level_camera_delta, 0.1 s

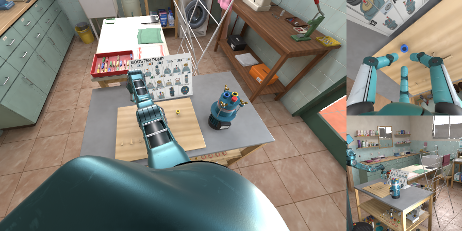R -221 659 555, 0 100 0, 56 0 -83, 31, tips 0 -25 152, 21 12 152, -21 12 152. Base. Head 34 57. Camera 786, 0 84 54, 100 0 0

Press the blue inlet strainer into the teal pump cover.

R500522500t500501500i500500500m500500500 B500500500
